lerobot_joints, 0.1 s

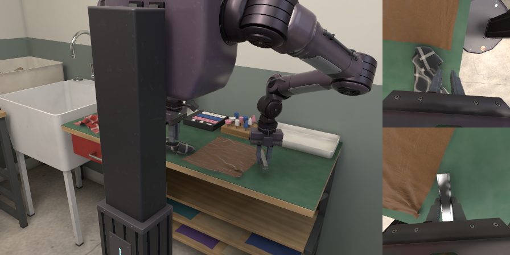R joints 60 33 -93 90 -69 -25 111, 415 -124 865, 0 0 -100, 54 -84 0, 24. L joints 64 57 -103 120 -65 -30 61, 305 205 901, 1 0 -100, -100 -5 -1, 18. Torso joints 874. Base. Camera -565 -488 1404, 76 53 -38, 58 -81 2
{"right_j1.pos": 59.9, "right_j2.pos": 33.0, "right_j3.pos": -93.2, "right_j4.pos": 90.4, "right_j5.pos": -69.3, "right_j6.pos": -25.3, "right_j7.pos": 110.6, "right_grip.pos": 21, "left_j1.pos": 64.1, "left_j2.pos": 56.8, "left_j3.pos": -103.5, "left_j4.pos": 120.1, "left_j5.pos": -64.6, "left_j6.pos": -29.9, "left_j7.pos": 61.1, "left_grip.pos": 16, "t1.pos": 874.3, "forward.pos": 0.0, "left.pos": 0.0, "turn_left.pos": 0.0}

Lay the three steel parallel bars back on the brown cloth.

{"right_j1.pos": 60.5, "right_j2.pos": 30.4, "right_j3.pos": -94.3, "right_j4.pos": 90.5, "right_j5.pos": -69.4, "right_j6.pos": -25.9, "right_j7.pos": 106.0, "right_grip.pos": 0, "left_j1.pos": 64.1, "left_j2.pos": 56.9, "left_j3.pos": -103.5, "left_j4.pos": 120.1, "left_j5.pos": -64.6, "left_j6.pos": -29.9, "left_j7.pos": 61.1, "left_grip.pos": 16, "t1.pos": 874.5, "forward.pos": -0.1, "left.pos": -0.2, "turn_left.pos": 0.0}
